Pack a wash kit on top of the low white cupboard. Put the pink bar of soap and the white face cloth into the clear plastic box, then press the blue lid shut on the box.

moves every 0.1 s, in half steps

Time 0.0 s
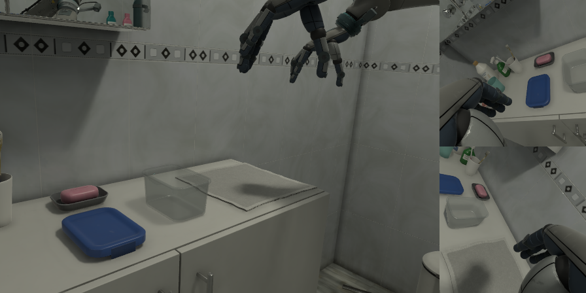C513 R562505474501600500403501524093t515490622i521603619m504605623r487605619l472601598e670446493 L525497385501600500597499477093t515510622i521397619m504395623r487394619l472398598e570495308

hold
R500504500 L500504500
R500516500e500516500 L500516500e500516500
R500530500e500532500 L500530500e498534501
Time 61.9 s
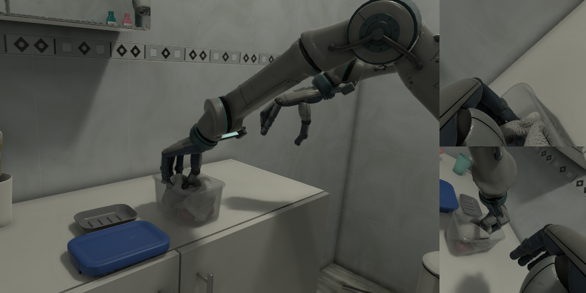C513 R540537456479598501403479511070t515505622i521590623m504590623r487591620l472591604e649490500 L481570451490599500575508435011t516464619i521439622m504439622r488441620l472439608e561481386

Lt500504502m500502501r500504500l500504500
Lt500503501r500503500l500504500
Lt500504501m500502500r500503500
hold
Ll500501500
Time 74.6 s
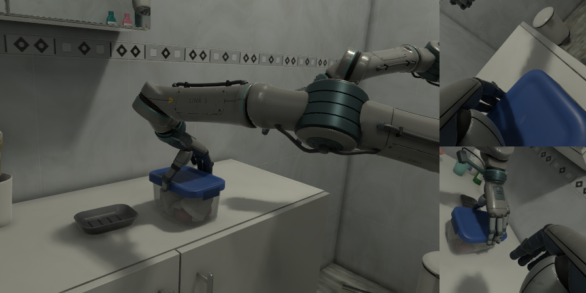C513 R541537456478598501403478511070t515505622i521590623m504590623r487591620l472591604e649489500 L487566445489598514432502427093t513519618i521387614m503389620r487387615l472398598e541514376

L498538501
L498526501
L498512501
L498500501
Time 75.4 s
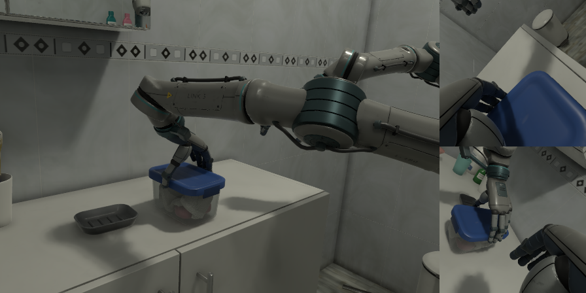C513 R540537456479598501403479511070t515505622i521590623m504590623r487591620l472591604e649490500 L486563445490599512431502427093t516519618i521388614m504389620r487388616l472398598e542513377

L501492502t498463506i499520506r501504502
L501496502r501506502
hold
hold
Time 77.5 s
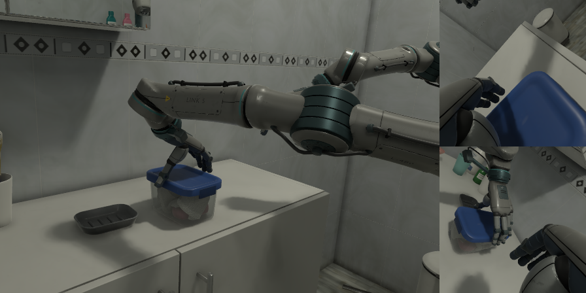C513 R540537456479598501403479511070t515505622i521590623m504590623r487591620l472591604e649489500 L485565447490599512431502427093t513529613i521380608m504379612r488379610l471385588e542516382

L507480492t502498502i500501501l500499499
L514460485t501499501
L518446476500494500500
L516444468499486498500
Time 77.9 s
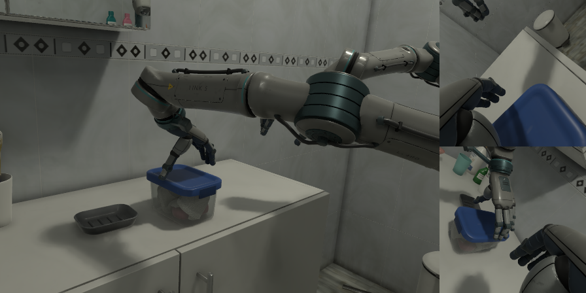C513 R540537456479598501403479511070t515505622i521590623m504590623r487591620l472591604e649489500 L487557443489599512433502426093t515527614i521381609m504380613r488379610l471385587e542509374

L506460462500478496500
L496478461500470496500
L488492463500464496500
L487498464500464496500
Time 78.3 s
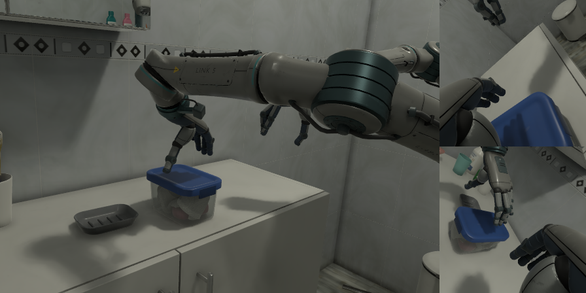C513 R540537456479598501403479511070t515505622i521590623m504590623r487591620l472591604e649489500 L487551435490599509450503413093t515527614i521381609m504380613r488379609l471384587e544503361

L487502464500466496500
L486502467500466496500
L486502467500464496500e510500453
L485502465501464497500
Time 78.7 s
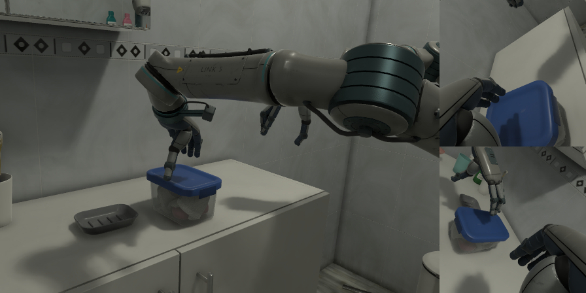C513 R540537456479598501403479511070t515505622i521590623m504590623r487591620l472591604e649489500 L484552427491599507475504403093t515527614i521381609m504380613r488379609l471384587e546502350

L485502465501464497500
L485502465500466496500
L485500465498466497500
L486500467498466497500
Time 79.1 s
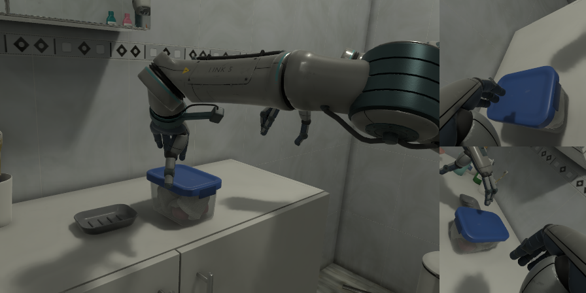C513 R540537456479598501403479511070t515505622i521590623m504590623r487591620l472591604e649489500 L481552420493600504502505400093t515527614i521381609m504380613r488379609l471384587e549501342

L485502465500464496500
L485502465500464496500
L485502465498464497500
L486504467498464497500
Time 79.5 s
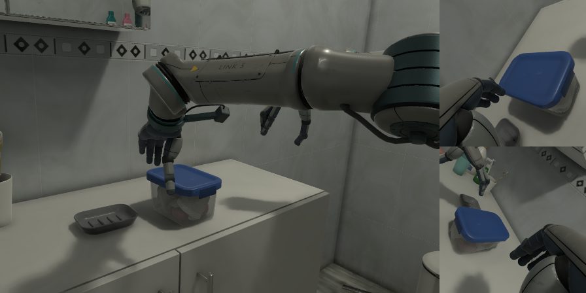C513 R540537456479598501403479511070t515505622i521590623m504590623r487591620l472591604e649489500 L477553412495600502529503404093t515527614i521381609m504380613r488379609l471384587e553500337

L486506467500464496500
L485510465500466496500
L485520465498466497500
L486530467498466497500
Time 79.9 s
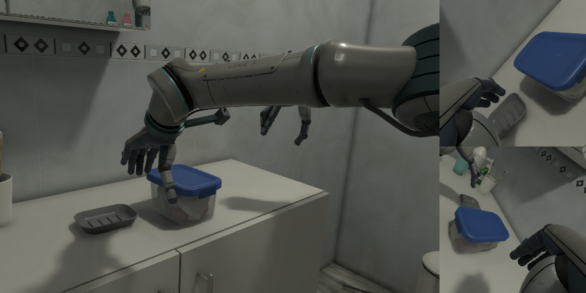C513 R540537456479598501403479511070t515505622i521590623m504590623r487591620l472591604e649489500 L474555404498600501553502416093t515527614i521381609m504380613r488379609l471384587e556497334

L489550472499470498500
L491566475499476498500
L494564485499488498500
L498548497500496500500
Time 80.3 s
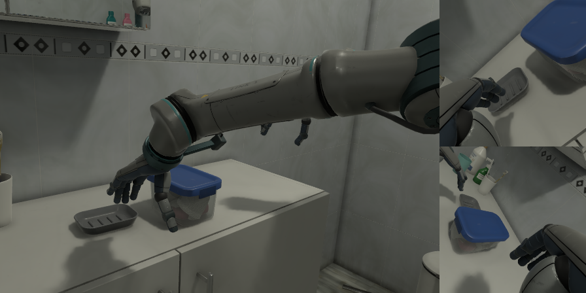C513 R540537456479598501403479511070t515505622i521590623m504590623r487591620l472591604e649489500 L472568399500600500567500426093t515527614i521381609m504380613r488379609l471384587e556497334

L500526500
hold
hold
hold
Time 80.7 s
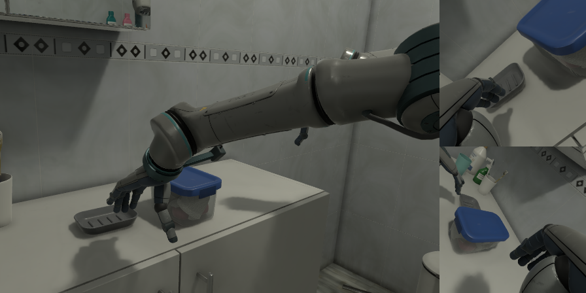C513 R540537456479598501403479511070t515505622i521590623m504590623r487591620l472591604e649489500 L472571399500600501568501426093t515527614i521381609m504380613r488379609l471384587e555497334

L498524501t500502499i500494495m500494496r500495495l499496495e493514499
L499548503t500510492i500489490m500490492r500492493l498494492e488522502
L498564501m500490492e485524506
L496564505t500507493m500493494r500493494l498495494e483524510
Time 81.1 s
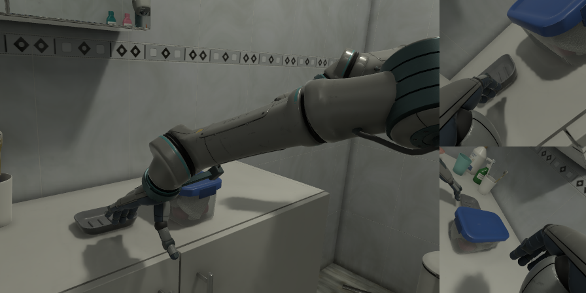C513 R540537456479598501403479511070t515505622i521590623m504590623r487591620l472591604e649490500 L472581399500600500568500426093t515536608i521371600m504370605r488371603l469379580e553501335

L487544514t500503496r500496496l499497496
L479522523t500501498
L471508530m500500499
L469502534
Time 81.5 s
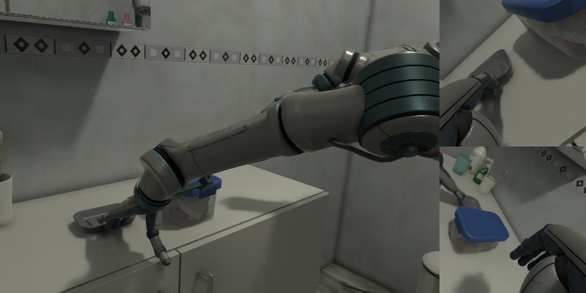C513 R540537456479598501403479511070t515505622i521590623m504590623r487591620l472591604e649489500 L467586405500600500568500426093t515537605i521370599m504368603r487368600l468376577e549505341

L466500538
L464500539
L463500540
L463500540
